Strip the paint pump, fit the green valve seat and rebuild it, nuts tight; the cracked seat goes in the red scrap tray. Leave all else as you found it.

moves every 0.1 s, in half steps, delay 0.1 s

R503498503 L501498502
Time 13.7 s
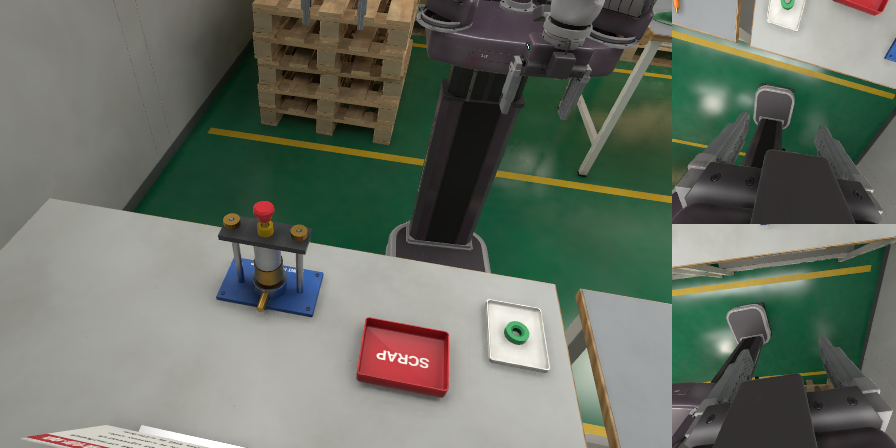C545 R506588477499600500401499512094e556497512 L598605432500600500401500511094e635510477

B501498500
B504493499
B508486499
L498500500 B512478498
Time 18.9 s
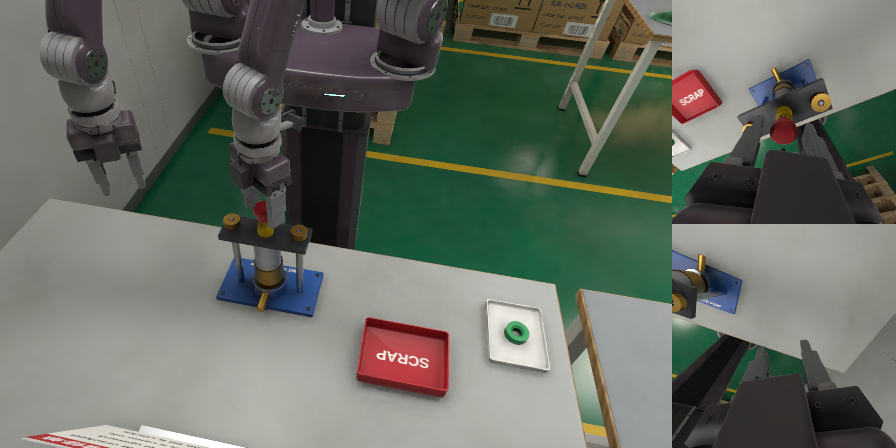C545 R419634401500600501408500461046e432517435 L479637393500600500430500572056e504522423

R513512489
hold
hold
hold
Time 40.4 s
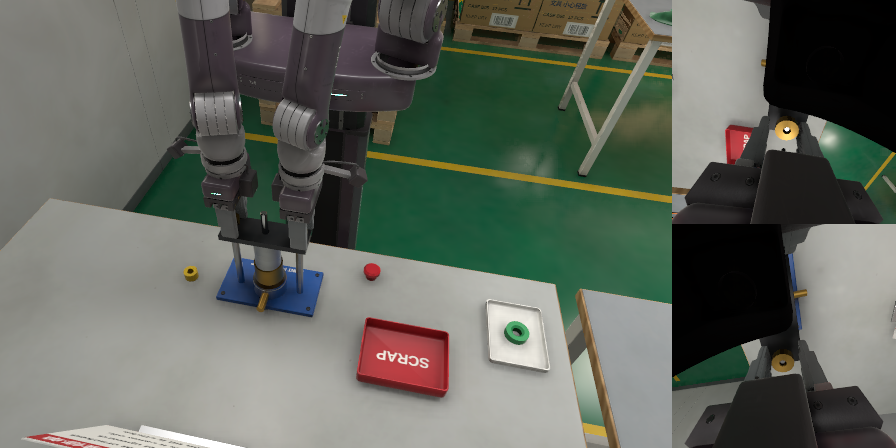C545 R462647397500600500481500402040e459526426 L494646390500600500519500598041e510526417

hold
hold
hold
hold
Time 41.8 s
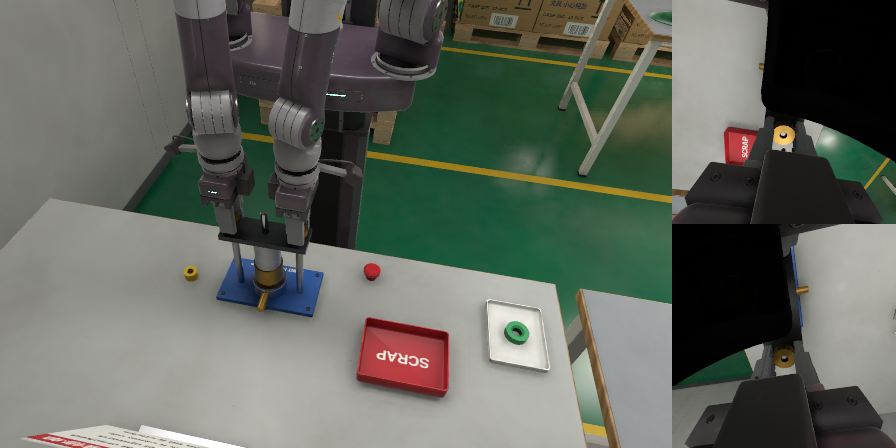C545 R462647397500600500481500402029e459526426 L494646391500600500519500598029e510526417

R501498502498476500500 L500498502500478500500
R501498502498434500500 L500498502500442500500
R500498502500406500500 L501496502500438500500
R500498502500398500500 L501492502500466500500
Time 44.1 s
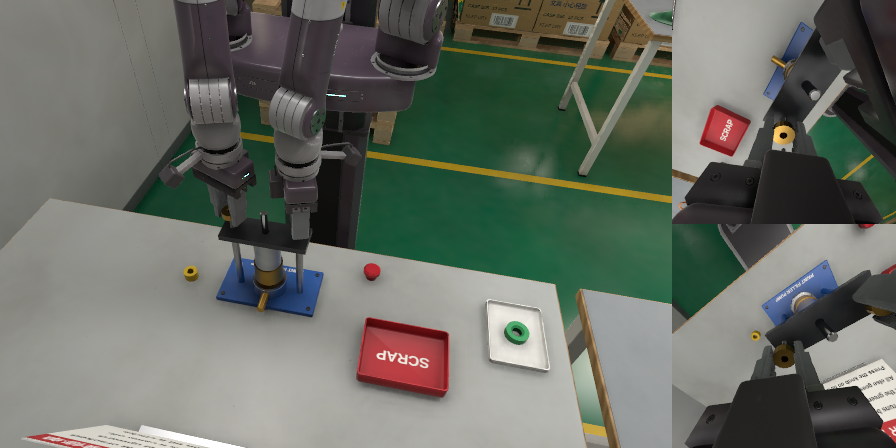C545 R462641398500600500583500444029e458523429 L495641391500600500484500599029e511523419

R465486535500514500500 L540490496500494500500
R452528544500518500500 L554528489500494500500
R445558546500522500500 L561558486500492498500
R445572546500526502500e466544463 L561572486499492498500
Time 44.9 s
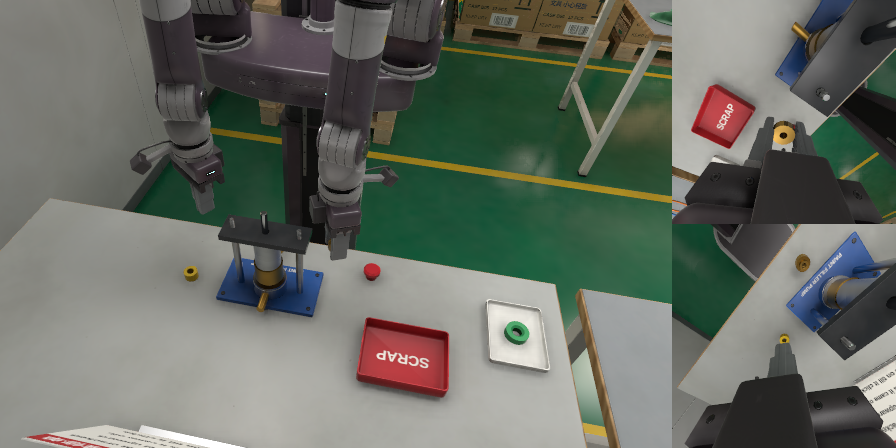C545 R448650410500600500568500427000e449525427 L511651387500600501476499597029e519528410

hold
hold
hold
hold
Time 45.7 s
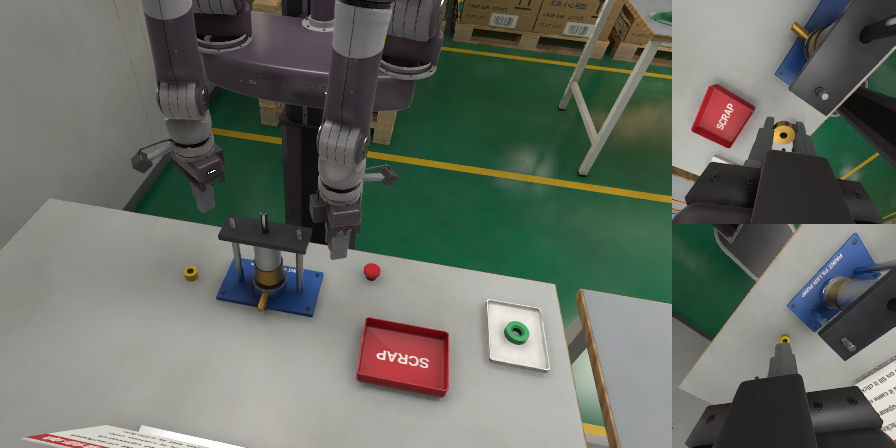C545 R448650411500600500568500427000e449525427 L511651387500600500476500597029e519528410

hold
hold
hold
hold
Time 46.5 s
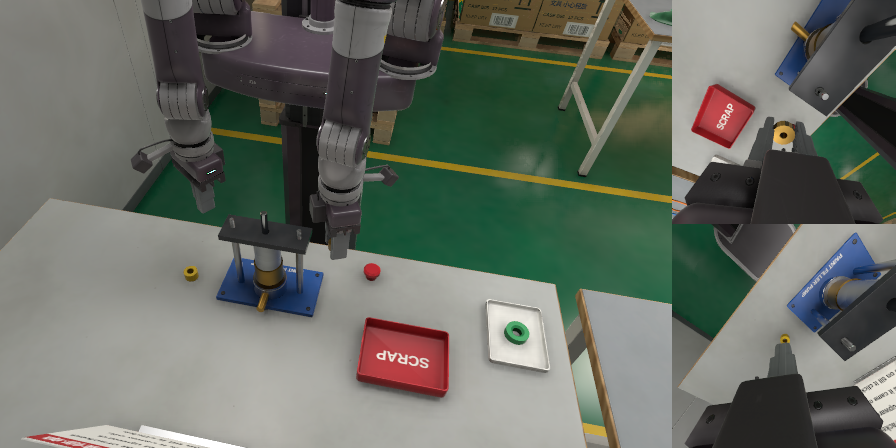C545 R448650411500600500568500427000e449525427 L511651387500600500476500597029e519528410

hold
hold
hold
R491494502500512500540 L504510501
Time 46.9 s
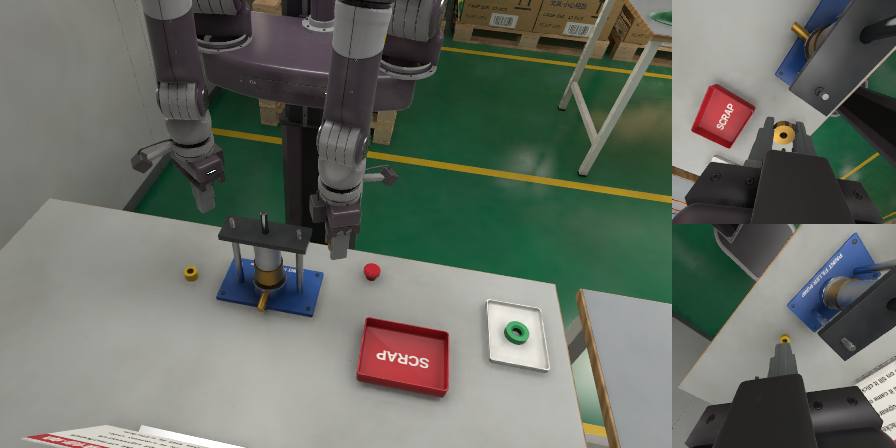C545 R448650411500600500568500427000e449525427 L511651387500600500476500597029e519528410

R484490500500526500540 L510524500500498500500
R480490497500534500540 L516548500498494500500
R481490495500536500518 L521568497498492500500
R480490497500536500500 L524580496500492500500
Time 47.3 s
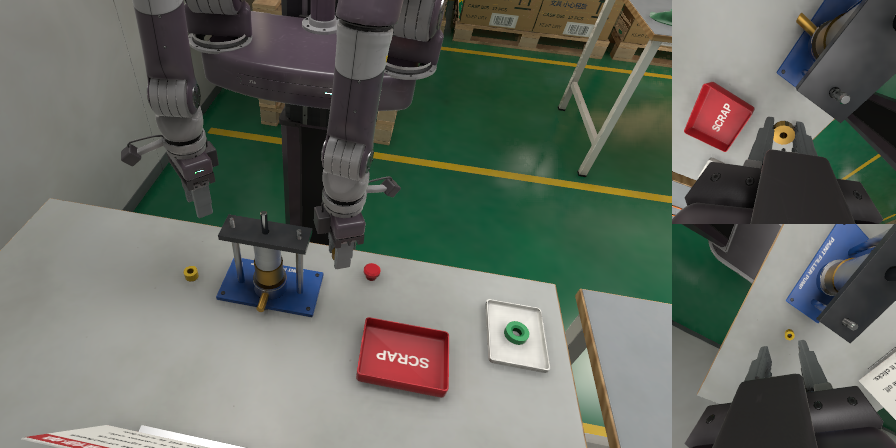C545 R444648410500600500550500413046e446523428 L514661387500600500472500596029e520537405

R482490498500538500500 L526584494500490500500
R484490498500538500500 L528588497498490500500
R482490498500536500500 L523586497498490500500
R482490500500536500500 L516576500498492500500
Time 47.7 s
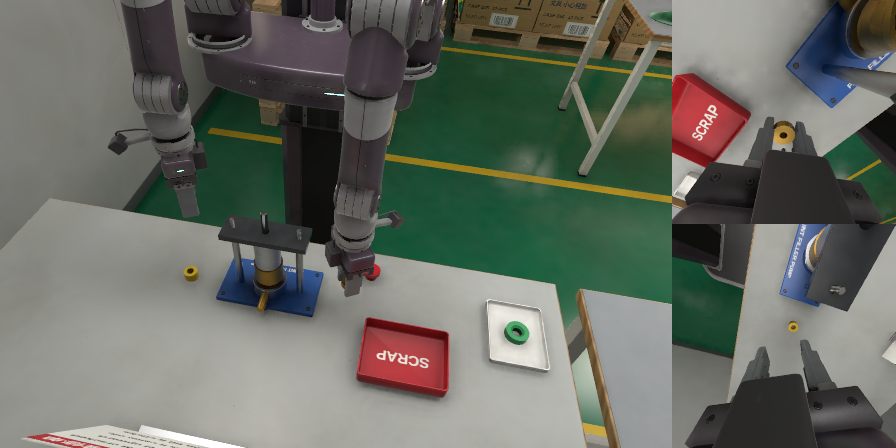C545 R441647409500600500526500404046e443522429 L519678386500600501466499594029e521550399

R482490500502538500500 L510560500498494501500
R480490497502538500500 L504540499
R480490497500536500500 L502524500
R480488499500534502500 L501510502500500500500
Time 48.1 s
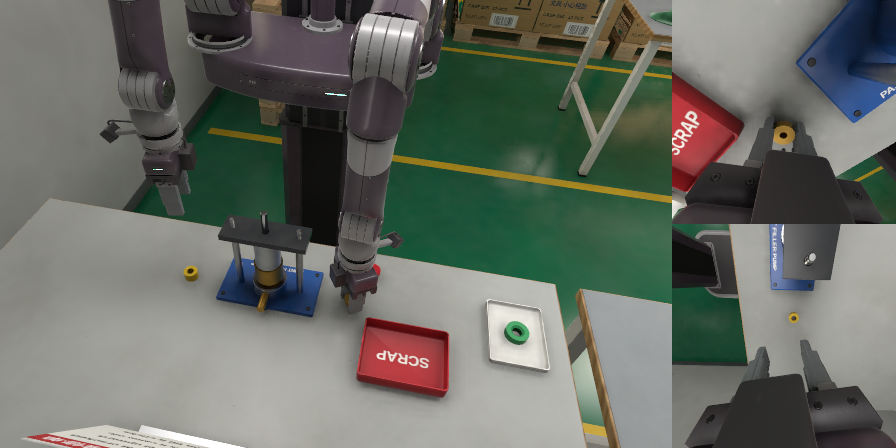C545 R436645408501600500495500400046e440521431 L521691385500600500463500593029e522564395

R482490498500528502500
R488494499500516500500
R498496501500506500500
hold
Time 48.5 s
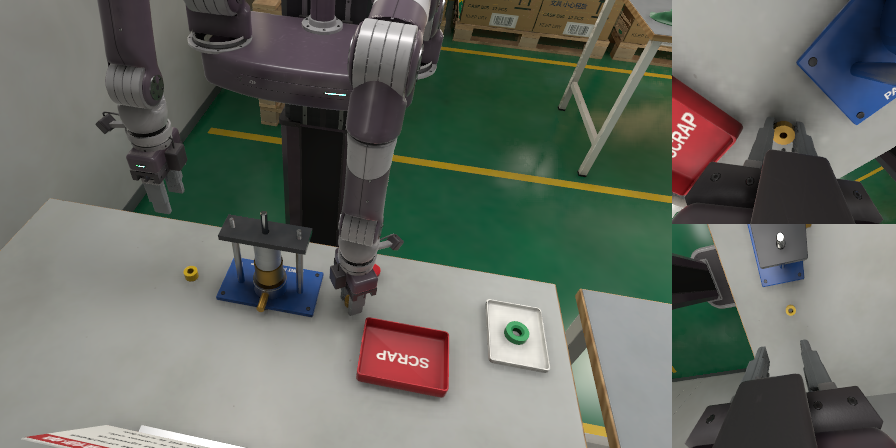C545 R433643408500600500481500402046e438520431 L521691385500600500463500593029e523565395

R502498500
hold
hold
hold
R496498501500512500500 L500500502500500500513
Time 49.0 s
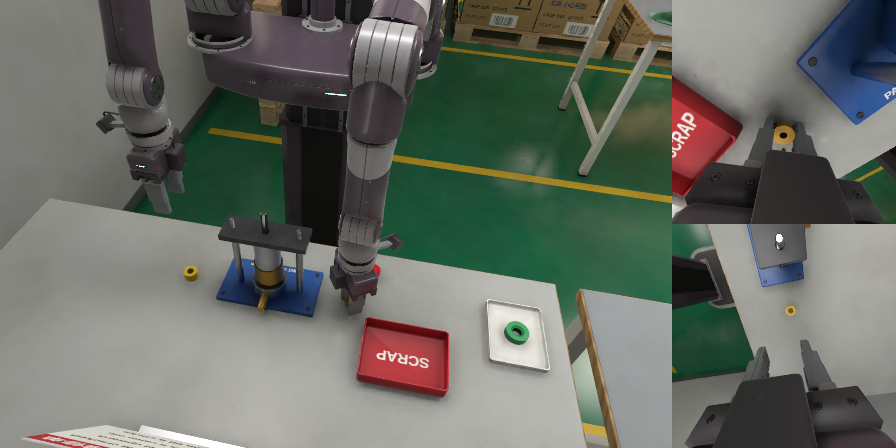C545 R433643408500600500481500402046e438520431 L521691385500600500463500593029e523565395

R490496500500524500500
R488494499500532500500
R488494499500534500500 L500496500
R490494500500536500500 L500484502
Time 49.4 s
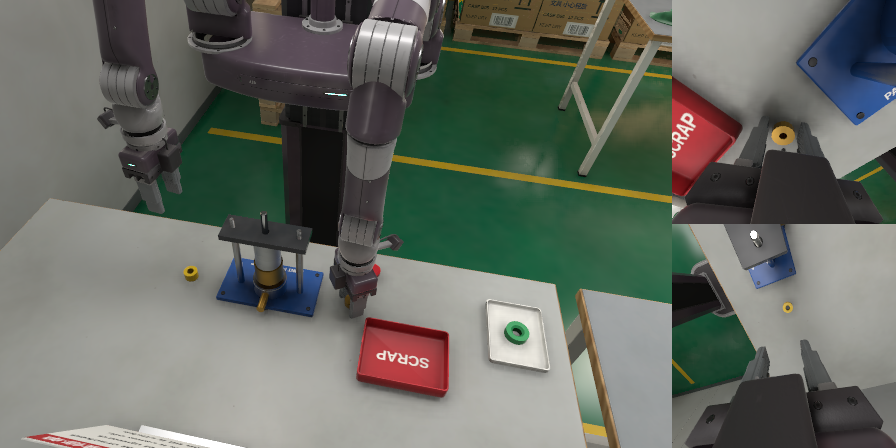C545 R431643407500600500463500407046e437520432 L520691385500600500463500593042e522565395

R489494501500536500500 L501466502
R489496501500536502500 L507440498500498500500
R490496500500536502500 L514420495500494500500
R492494500500536500500 L523408491500492500500
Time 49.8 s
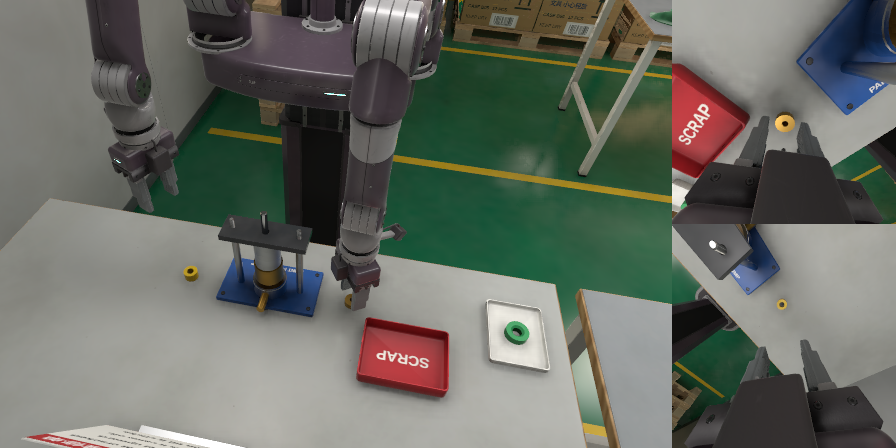C545 R429642407500600500440500420046e436520432 L521682384500600500462500592042e523558396

R492494500500536500500 L531404485500492500528
R492496500500534500500 L535406484502490500500
R492496500500534500500 L535408482502490500500
R490494500500536500500 L535410482502492500500
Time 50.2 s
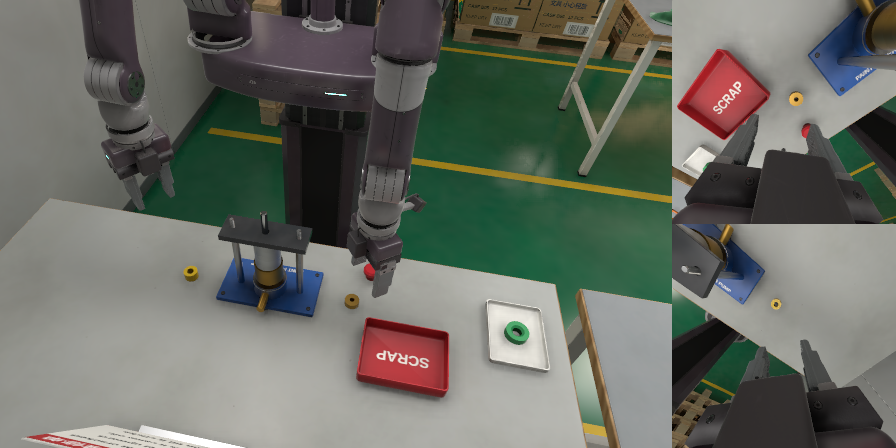C545 R426641406500600500418500442046e434520433 L529659381499600500455500589070e532535403

R490494500500536502500 L533416483500492498500
R490496500500534502500 L526436488500494498500
R490496500500534500500 L516460492
R488494499500536500500 L507480498
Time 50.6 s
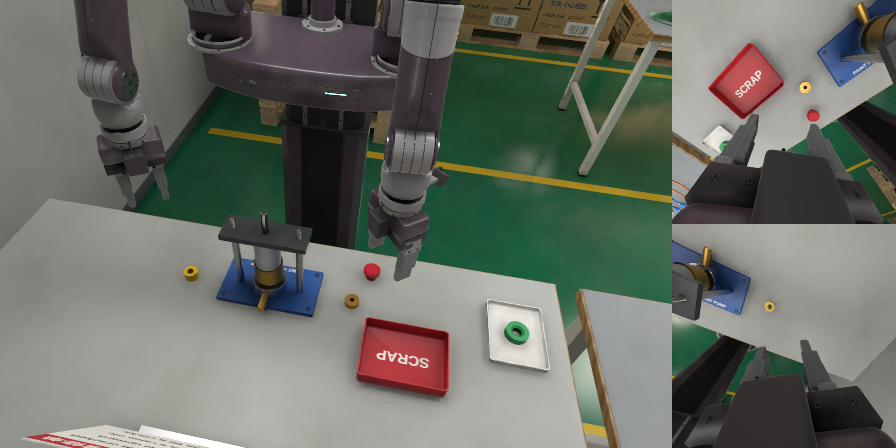C545 R424640406500600500406500466046e433519433 L534646378500600500451500587070e536525408

R488494499500536500500 L502492500
R488494499498532500500
R490496500500528500500
R494496501500516500500
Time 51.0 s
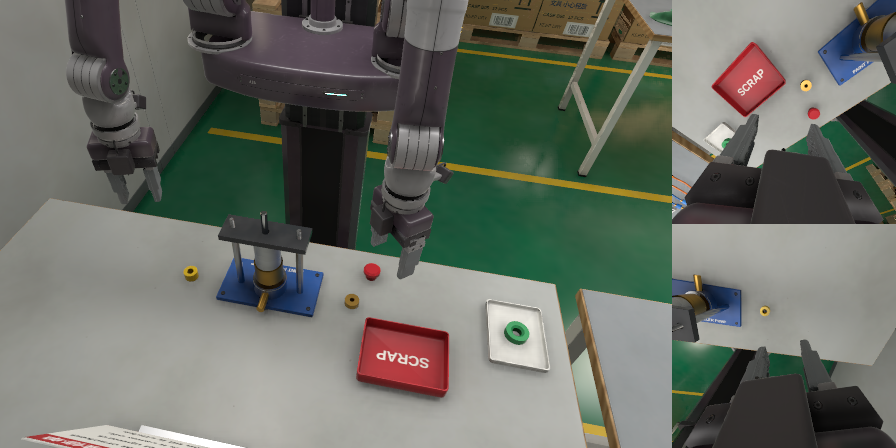C545 R422640405500600500401500488046e432519434 L534645378500600500451500587070e536525409

hold
hold
hold
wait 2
B495500500
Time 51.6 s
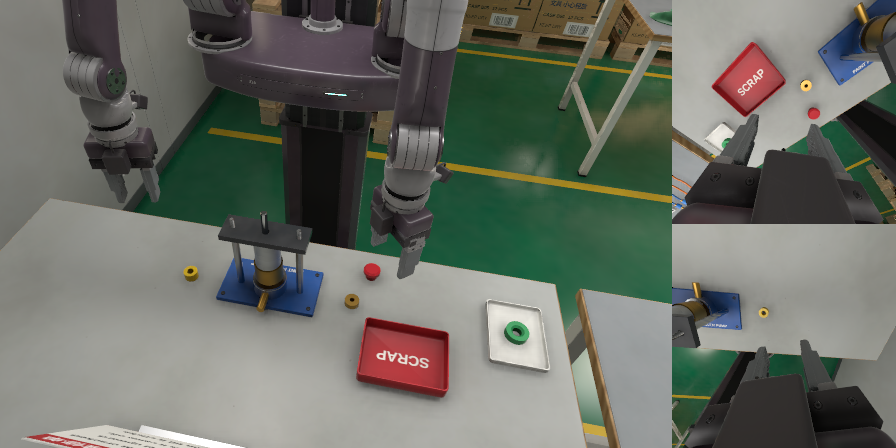C545 R421640405500600500400500492046e431519434 L534645378500600500451500587070e536525409

B485500500
B474500500
B464500500
B454500500
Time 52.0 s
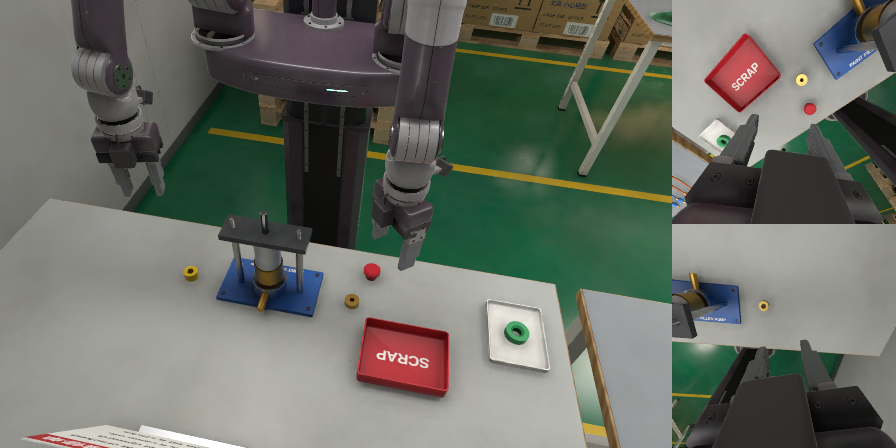C545 R423640415500600500400500492046e433519444 L536645387500600500451500587070e538524419

B447500500
B441500500
B437500501
B434500501
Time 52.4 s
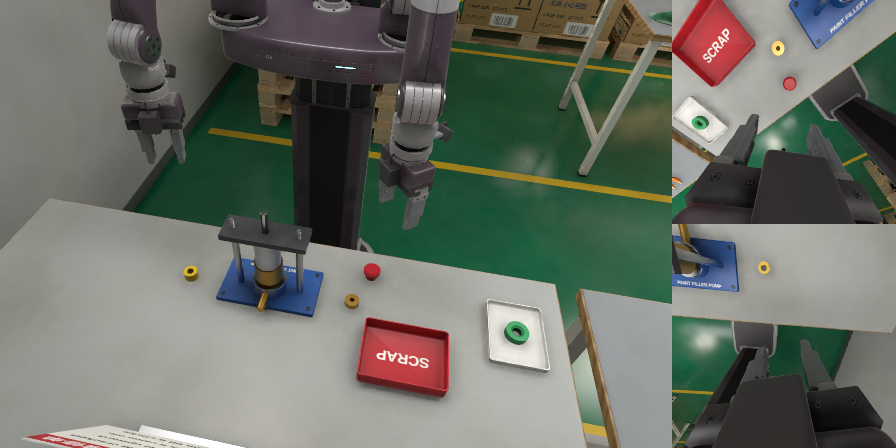C545 R427639436500600500400500492046e437519462 L540645409500600500451500587070e542524437

B433500500
B434500500
B436500500
B441500500
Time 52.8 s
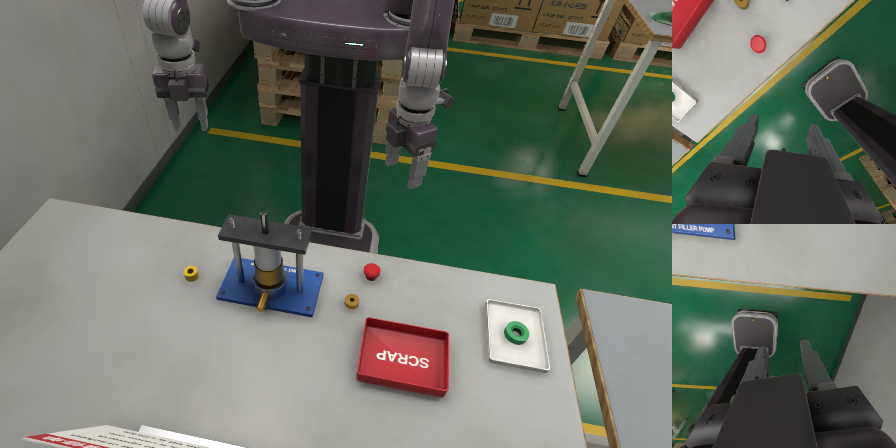C545 R433639465500600500400500492046e442519490 L546645437500600500451500587070e547525465

B447500500
B455500500
B463500500
B472500500
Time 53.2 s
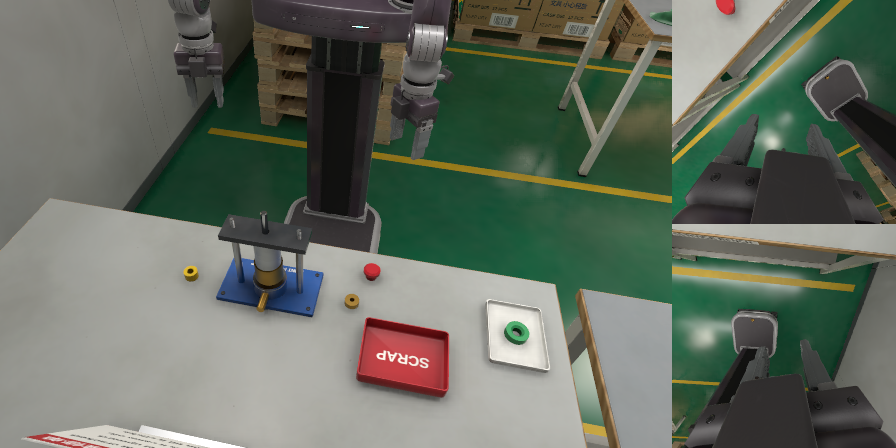C545 R437639488500600500400500492046e447519516 L550645461500600500451500587070e552525491

B484500500
B494500500
hold
hold
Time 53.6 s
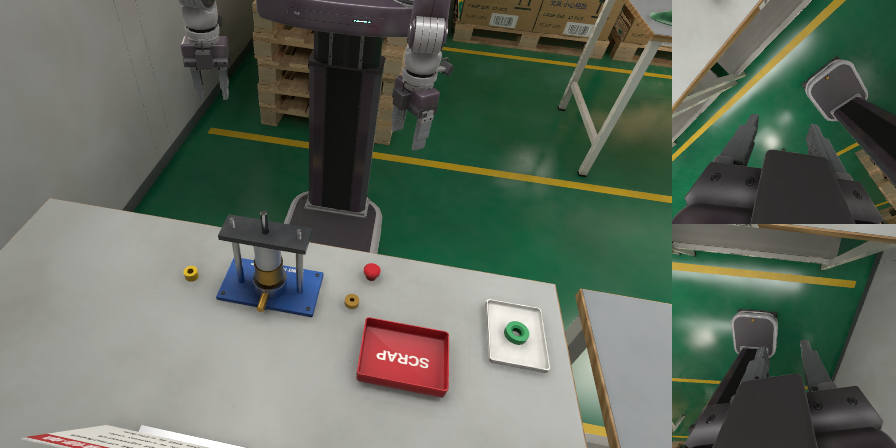C545 R438639492500600500400500492046e448519521 L551645465500600500451500587070e553525496

hold
hold
hold
R501498504
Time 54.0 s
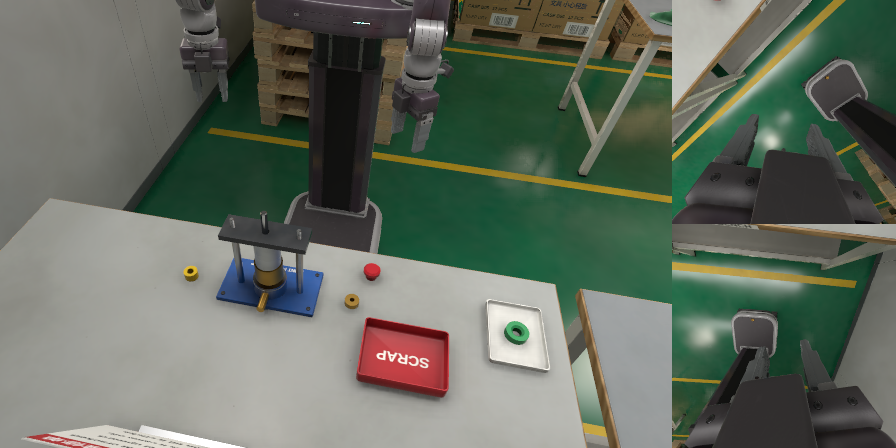C545 R438640492500600500400500492046e448519521 L551645465500600500451500587070e553525496

hold
hold
hold
hold
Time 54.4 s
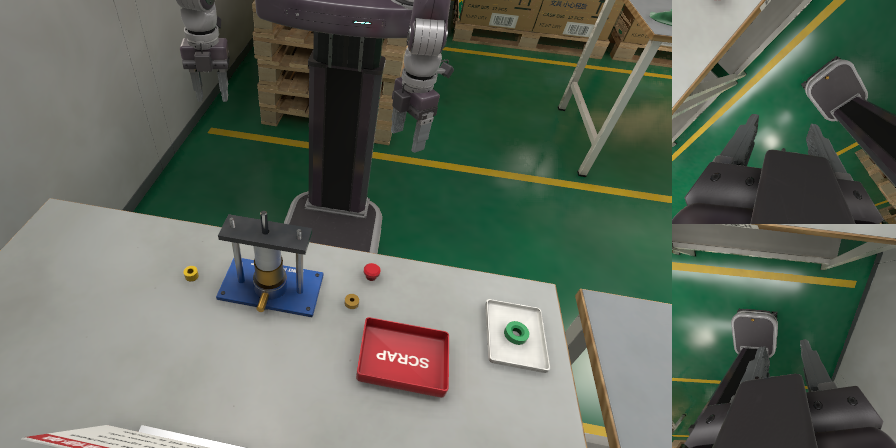C545 R438640492500600500400500492046e448519521 L551645464500600500451500587070e553525496

R501502504 L501502504
R501508502e500512498 L501508502e500512500
R500516502e500518500 L500516500e500518500
R500522502e500524500 L500522502e500524500
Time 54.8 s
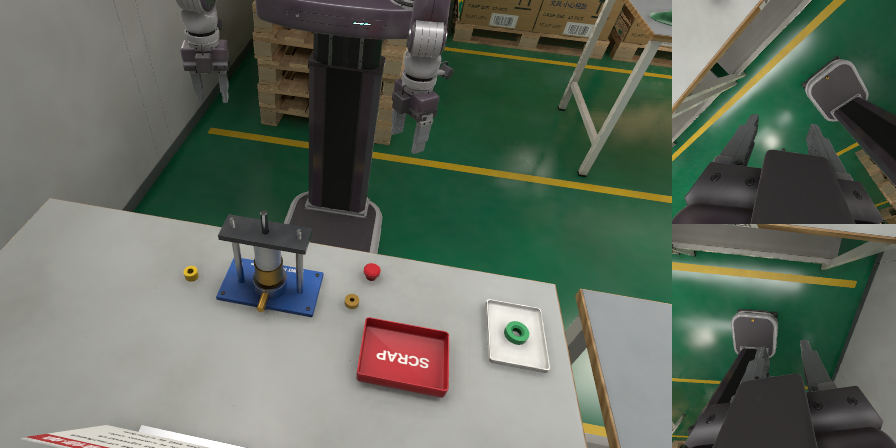C545 R438642492500600500400500492046e448521520 L551647465500600500451500587070e553527496

R500526502e500530500 L500526502e500530500
R501532502e500536500 L501532502e500536500
R501538502e500542498 L501538502e500540498
R501546502e499546496 L501546502e499546496
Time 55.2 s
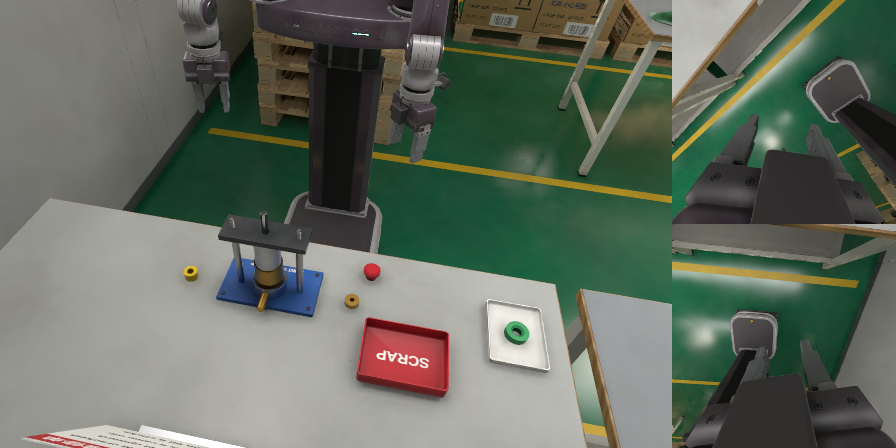C545 R438649492500600500400500492046e448529520 L551655465500600500451500587070e553534495

R500550500e498550493 L500550502e499550494
R500548502e499548496 L500548502e499548496
R500542502e500544498 L500542502e500544498
R501538502e500542500 L501538502e500542500
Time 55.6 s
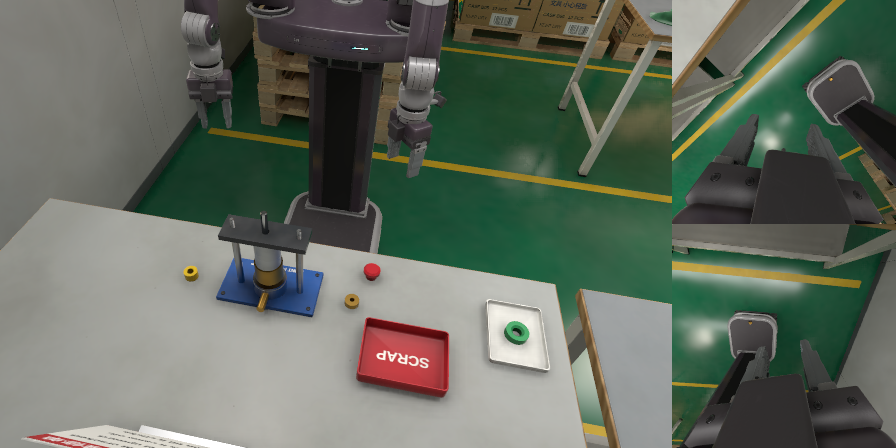C545 R438659492500600500400500492046e447537520 L551664464500600500451500587070e553542495

R501538502e500540500 L501538502e500540500
R501538502e500542500 L501538502e500542500
R500540502e500542500 L500540502e500544500
R500540502e500544500 L500542502e500544500
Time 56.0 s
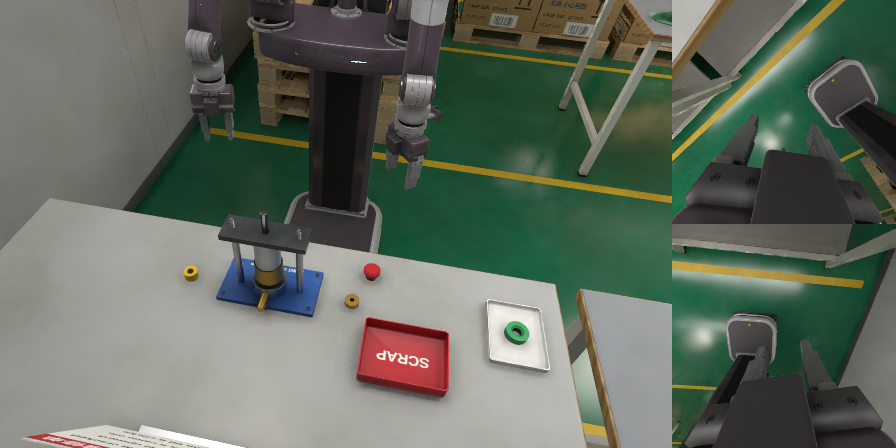C545 R438669492500600500400500492046e448548520 L551674465500600500451500587070e553554495

R500542502e500544498 L500542502e500544498
R500540502e500542498 L500540502e500542500
R501540502e500542498 L501540502e500542500
R501540502e500542500 L501538502e500542500
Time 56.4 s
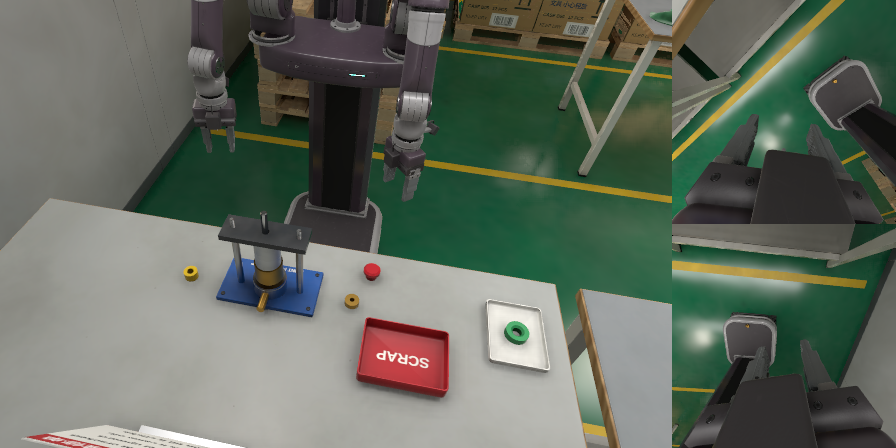C545 R438677492500600500400500492046e447555520 L551682465500600500451500587070e553561495

R500538500e500542500 L500538502e500540500
R500540500e500544498 L500542502e499544498
R500540502e500542498 L500542502e500544498
R501540502e500542500 L502538500e500542500
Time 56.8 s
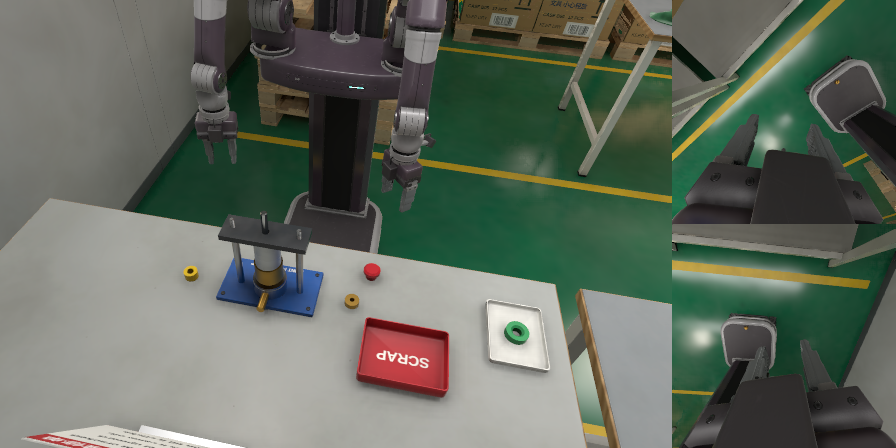C545 R438686492500600500400500492046e448564520 L551692465500600500451500587070e553570495

R501538502e500540500 L502536500e500540500
R500538502e500540500 L501538502e500540500
R500540502e499542498 L500542502e499542498
R500536502e500540500 L500536502e500540500
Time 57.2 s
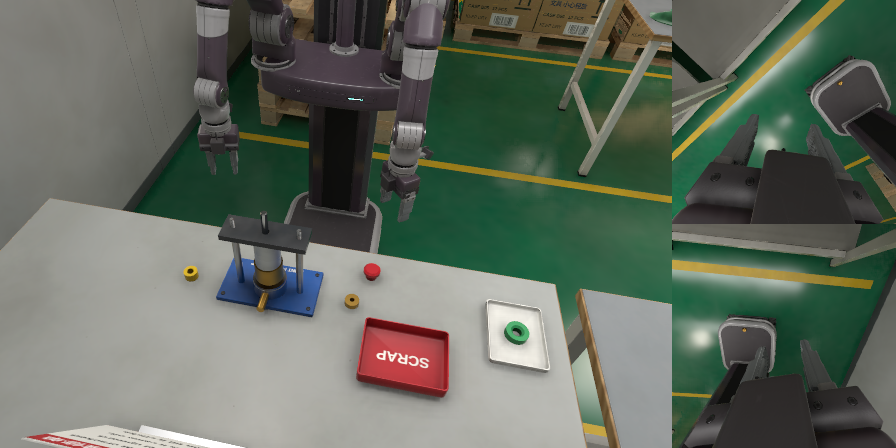C545 R438695492500600500400500492046e448573520 L551700465500600500451500587070e553579495

R500538502e500540500 L500538502e500540500
R501540502e500542500 L500538502e500542500
R502542500e500544498 L500542502e500544498
R500538500e500542500 L502538500e500542500
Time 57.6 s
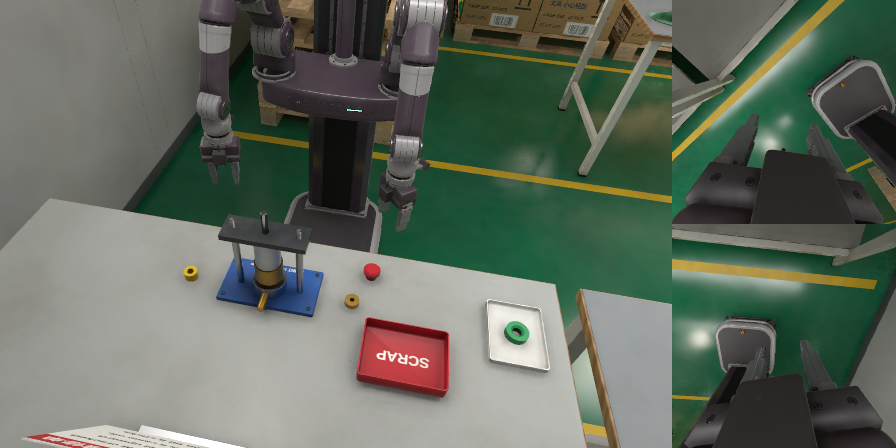C545 R438705492500600500400500492046e448584520 L551710465500600500451500587070e553590495

R500540502e500542500 L501540502e500542500
R501540502e500542500 L500540502e500542500
R501540502e500542498 L500540502e500544498
R500540502e499542498 L500540500e500542498
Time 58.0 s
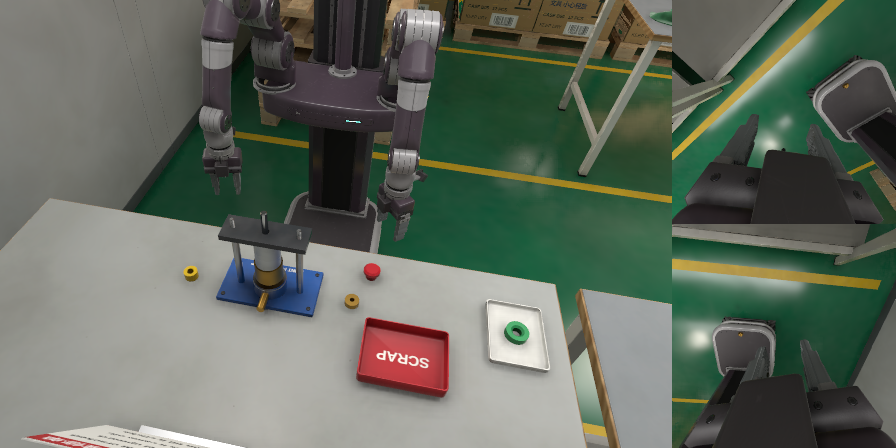C545 R438714492500600500400500492046e448593520 L551719465500600500451500587070e553599495

R500538502e499540498 L502538500e500540498
R500534500e500538500 L501534502e500538500
R500534500e500538500 L500536502e500538500
R501538502e500540500 L500538502e498540500
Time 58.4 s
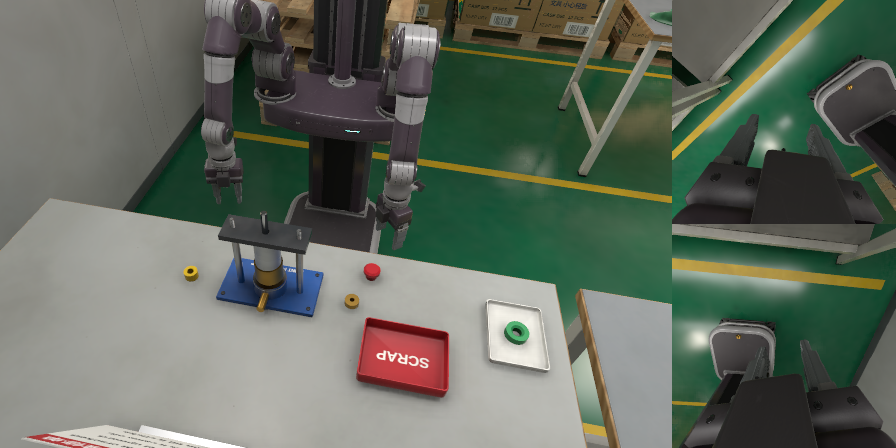C545 R438722492500600500400500492046e447600520 L551727465500600500451500587070e553605495

R501538502e500540500 L500538502e500540500
R500536502e500540500 L500536500e500540500
R500538502e500540500 L500536500e500540500
R500538502e500542500 L501538502e500540500
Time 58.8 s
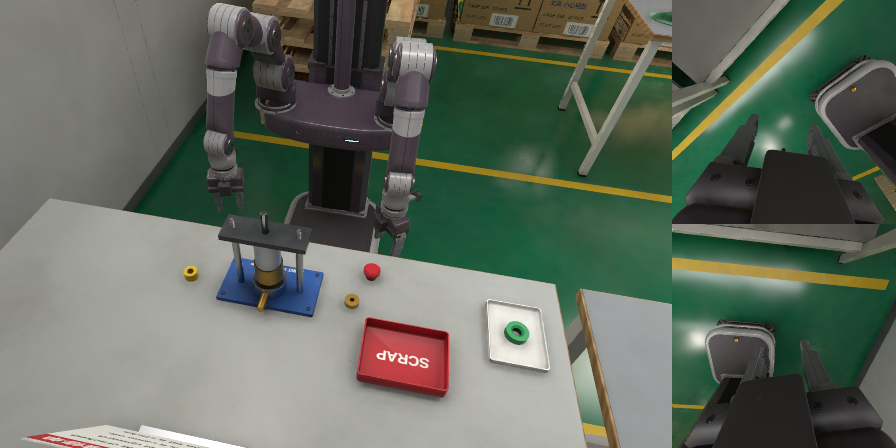C545 R438730492500600500400500492046e448608520 L551735465500600500451500587070e553614495

R500536500e502538500 L501536502e500538500
R500530500e501534502 L500530500e500534502
R501524502e503528505 L500524500e501528504
R501516502e501520502 L500516502e499520504
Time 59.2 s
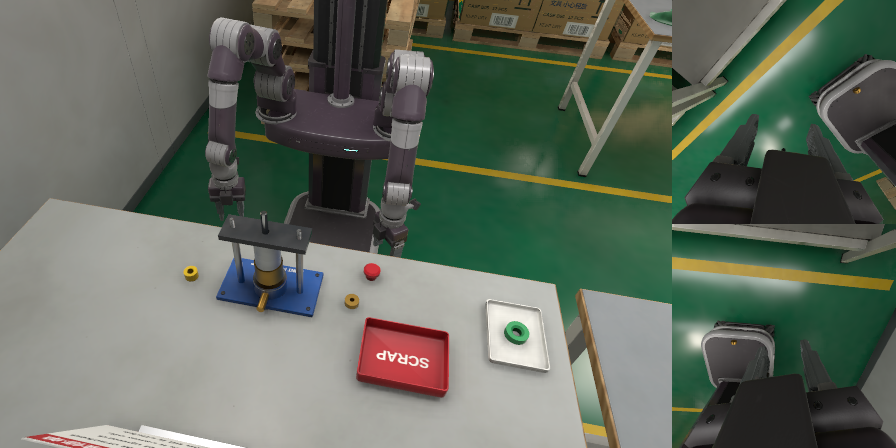C545 R438738492500600500400500492046e448616520 L551743465500600500451500587070e553622495

R500508502e500512500 L500508502e500514502
R500504500 Le502506500
L501502502
hold
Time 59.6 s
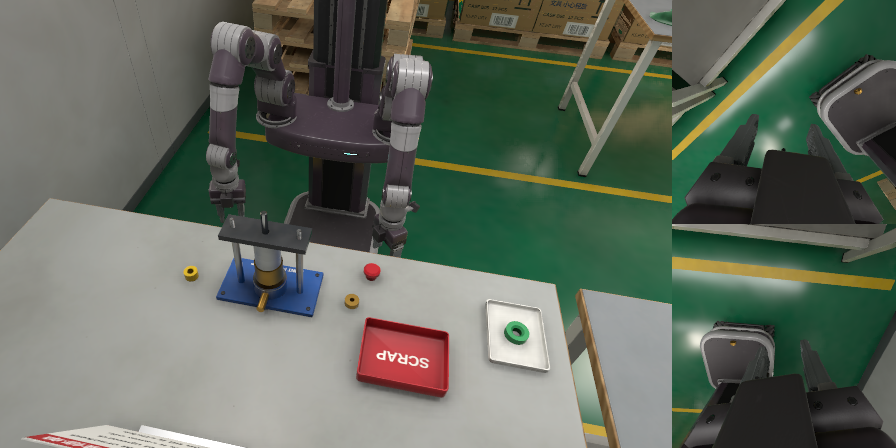C545 R438740492500600500400500492046e448619521 L551744465500600500451500587070e553625496

hold
hold
R500502502 L500502500
R500514502e500516500 L500514500e499516496
R500530502e500532500 L500530500e499532498
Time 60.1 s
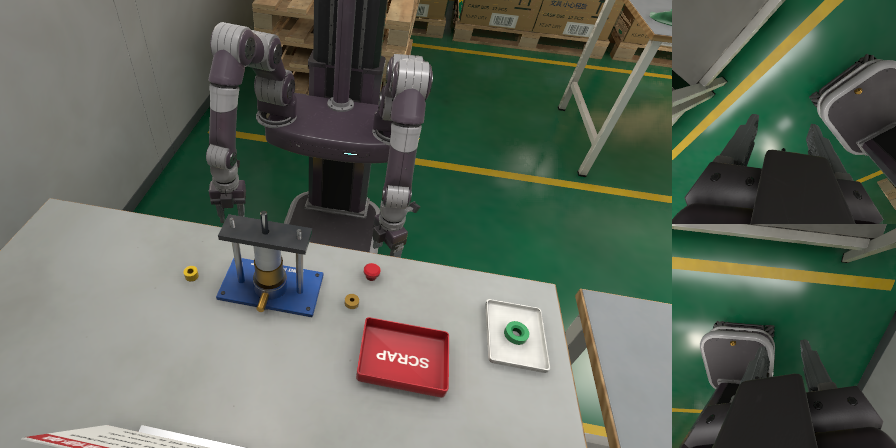C545 R438741492500600500400500492046e448621520 L551746465500600500451500587070e553626495

R501542502e499544496 L500544502e499544498
R501548502e498548491 L500548502e499548494
R500544500e499544494 L500544500e499544496
R500538500e500540498 L500538500e500540498
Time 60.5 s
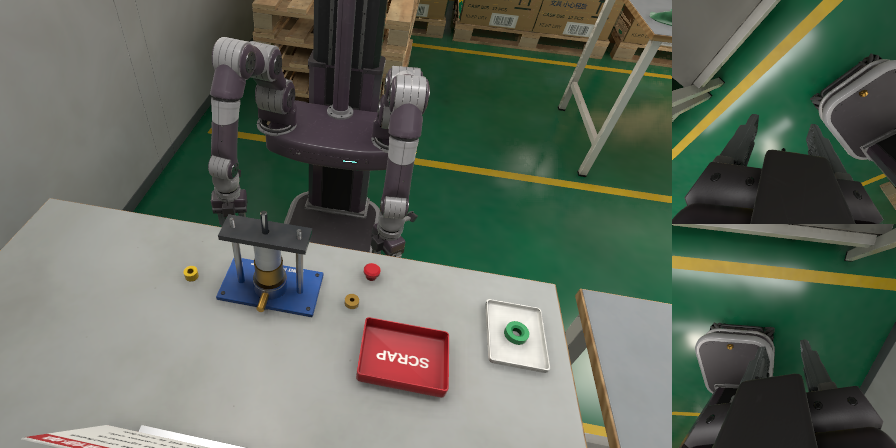C545 R438750492500600500400500492046e448628520 L551755465500600500451500587070e553633495

R500536502e500538500 L501534502e500538500
R500534502e500538500 L501534502e500536500
R500534502e500538500 L500534502e500538500
R502536500e500538500 L500536500e500538500
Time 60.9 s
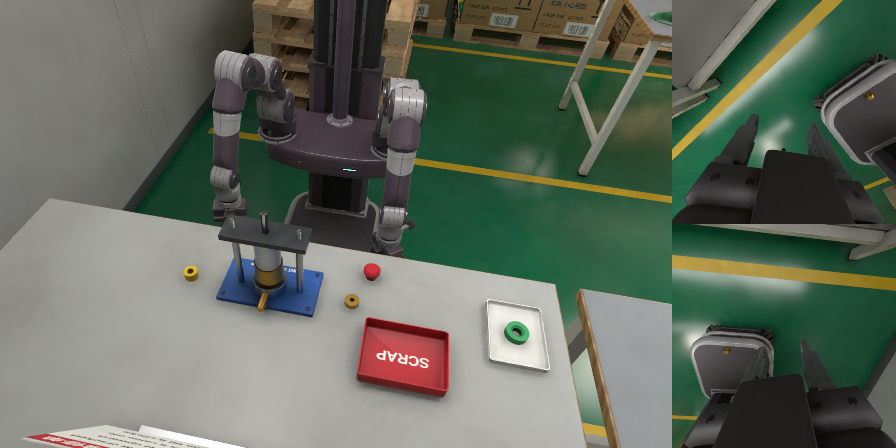C545 R438758492500600500400500492046e447636520 L551763465500600500451500587070e553642495

R502534500e502538500 L500534500e500538500
R500524500e502530507 L500524500e501530506
R500510502 L500510502
hold
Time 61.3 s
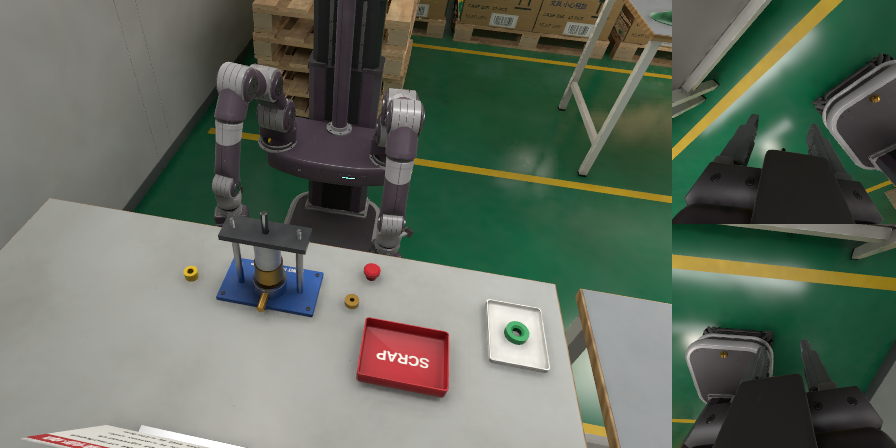C545 R438765492500600500400500492046e448644521 L551770465500600500451500587070e553650496

hold
hold
hold
R513508507502502500500
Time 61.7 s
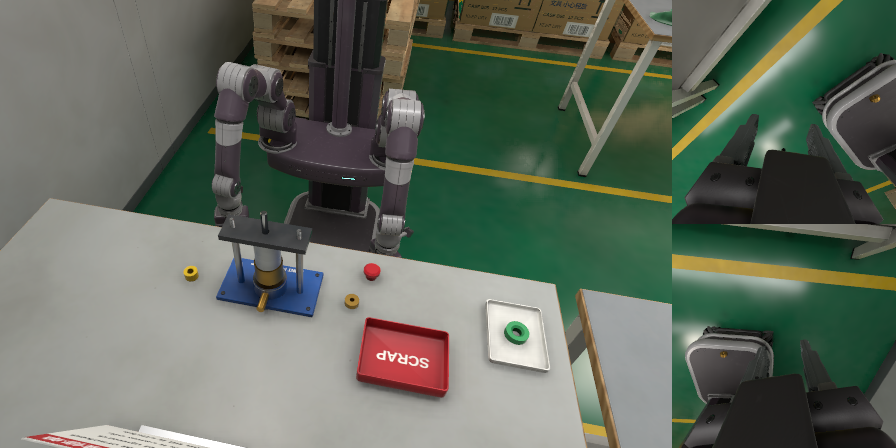C545 R438764492500600500400500492046e448644521 L551770465500600500451500587070e553650496

R530520513506502499500
R554536524513506497500
R572548532517508496500
R584554537520510495500
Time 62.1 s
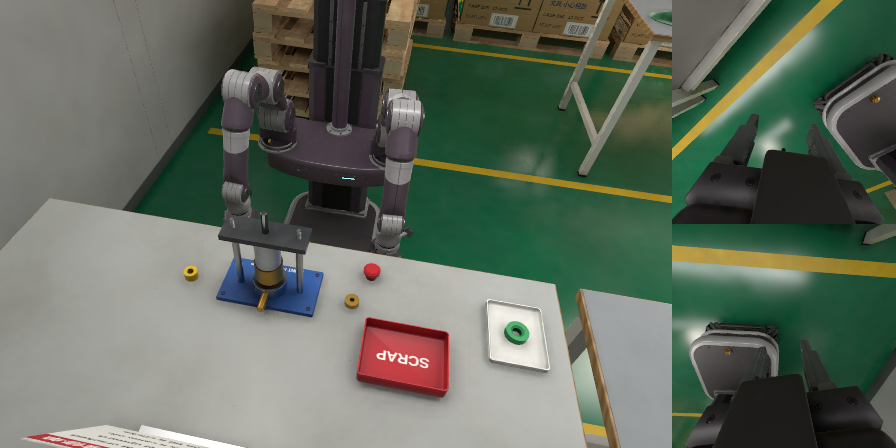C545 R446770496502600507400502495046e451647517 L551770465500600500451500587070e553650496

R587556538524512496500
R587556538526512496500
R589556539526512494500
R589556540526512494500
